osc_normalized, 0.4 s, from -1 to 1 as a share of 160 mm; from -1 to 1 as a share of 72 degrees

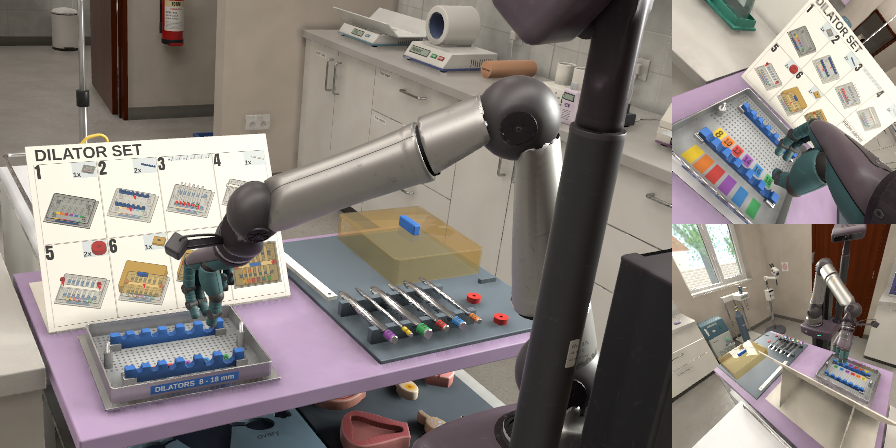R 433 353 88, 3 -5 -100, 99 13 2, 17, tips 15 30 124, 24 62 126, 7 63 125, -10 40 62, -22 39 57. Base. Camera -605 758 679, 80 -47 -36, -48 -87 8

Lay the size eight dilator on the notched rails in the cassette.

[0.140, -0.404, -0.001, 0.014, 0.004, 0.243, 0.63, 0.000, 0.000, 0.000, 0.000, 0.000, 0.000, 0.000, 0.007, -0.001, 0.001, 0.000, 0.021, 0.001, -0.004, 0.009, 0.000, 0.000, 0.000]
